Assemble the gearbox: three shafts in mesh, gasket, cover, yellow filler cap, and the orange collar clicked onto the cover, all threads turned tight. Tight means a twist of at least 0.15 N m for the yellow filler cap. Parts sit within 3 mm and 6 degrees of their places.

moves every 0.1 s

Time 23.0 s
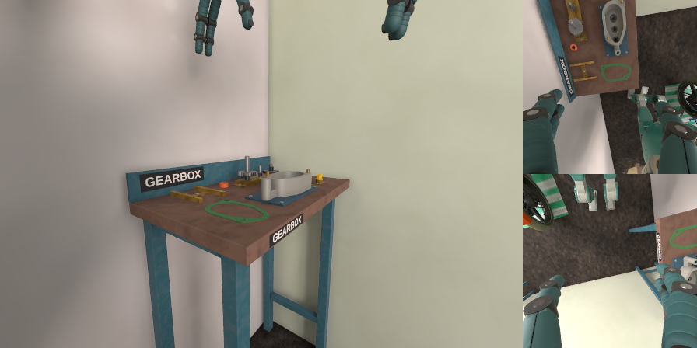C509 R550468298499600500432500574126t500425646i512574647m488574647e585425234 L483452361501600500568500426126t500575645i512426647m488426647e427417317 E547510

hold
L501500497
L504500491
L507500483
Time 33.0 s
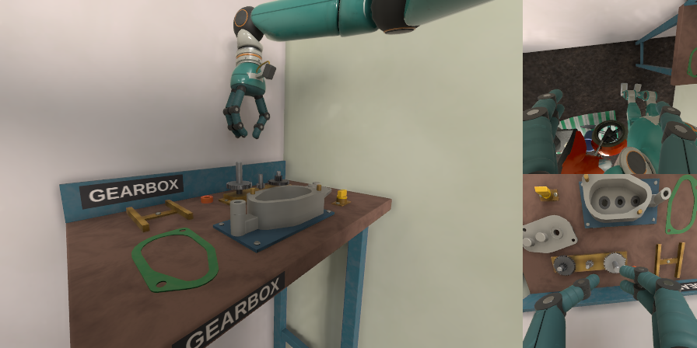C510 R492496375498600491427492433030t500476645i512523646m488523646e552448335 L392452234500600501583500556126t500575645i512426647m488426647e403413163 E466510

R523525537499498500500i500505501m500505501
R519526531t500498500
R512524520500499500500
R506521510
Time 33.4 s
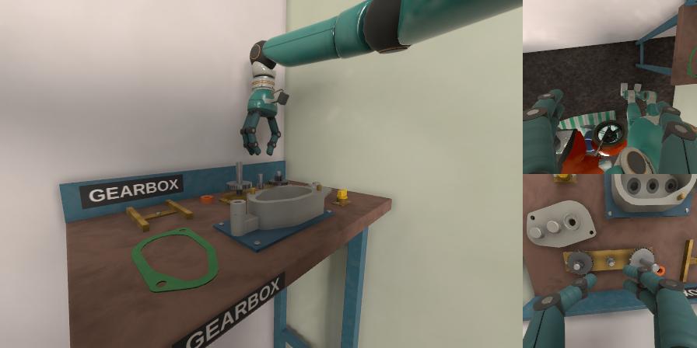C510 R499506386497599490428491431037t500472645i512526647m488526647e550454336 L392452235500600501583500556126t500575645i512426647m488426647e403413163 E466510

R502517503
R500513500
R500507500
R500502500
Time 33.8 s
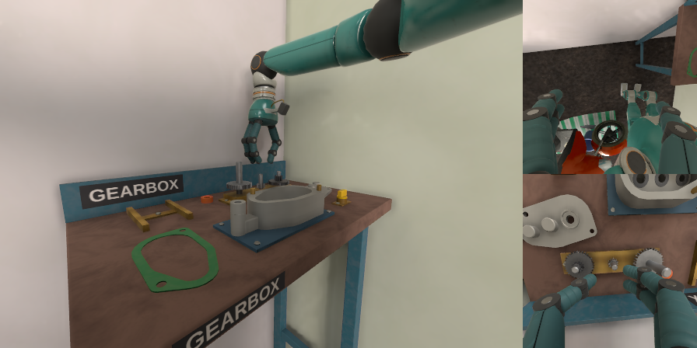C510 R499511387497600490428491431037t500472645i512526647m488526647e551457337 L392452235500600501583500556126t500575645i512426647m488426647e403413163 E466510

hold
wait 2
R497504498t500505500i500495500m500495500
R495508497
R494511497i500495500m500495500
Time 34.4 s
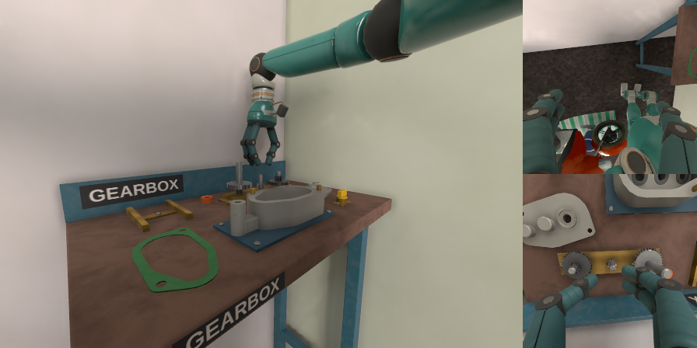C510 R498513386497600491428492431031t500476645i512523647m488523647e550457337 L392452234500600501583500556126t500575645i512426647m488426647e403413163 E466510

R496513498t500505500i500495500m500495500e499501500
R498514499500499500500t500505500i500495500m500495500
R499513499i500495500m500495500
R500513500t500505500i500495500m500495500
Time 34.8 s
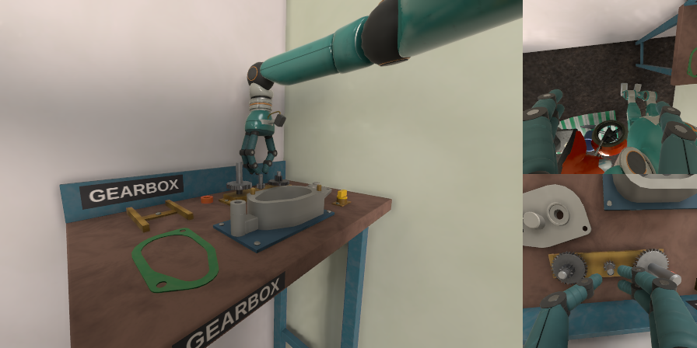C510 R497519385498600490428492431020t500481645i512518647m488518647e550459337 L392452234500600501583500556126t500575645i512426647m488426647e403413163 E466510

R500511500t500505500i500495500m500495500
R500507500i500495500m500495500
Rt500505500i500495500m500495500
Rt500505500i500495500m500495500
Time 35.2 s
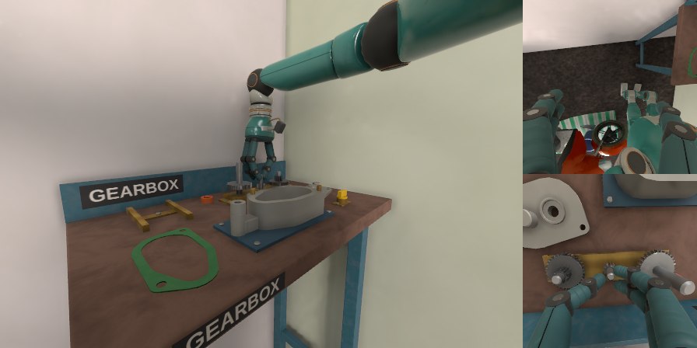C510 R497522385498600490428492431009t500486645i512512647m488512647e550460337 L392452234500600501583500556126t500575645i512426647m488426647e403413163 E466510

Ri500495500m500495500
Ri500499500m500495500
Rt500499500m500495500
Rt500503499i500496498m500499499
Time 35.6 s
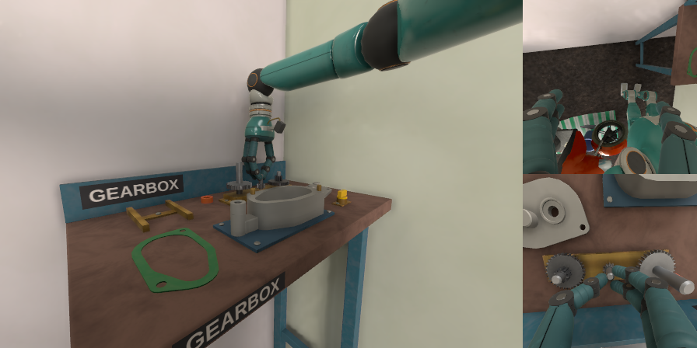C510 R497522385497600491428492431004t500488646i512511647m488507647e550460337 L392452234500600501583500556126t500575645i512426647m488426647e403413163 E466510

Rt500506497i500493497m500498498
Rt500510496i500492497m500496497
Ri500492497
Rt500507497
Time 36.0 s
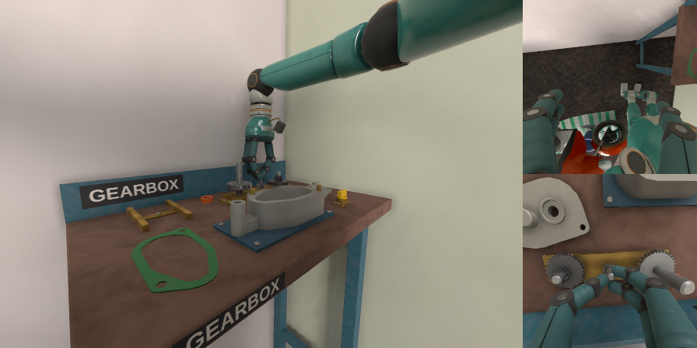C510 R497522385497600491428492431000t500491645i512511647m488503644e550460337 L392452234500600501583500556126t500575645i512426647m488426647e403413163 E466510

Ri500491497
hold
hold
R500495500
R500490500
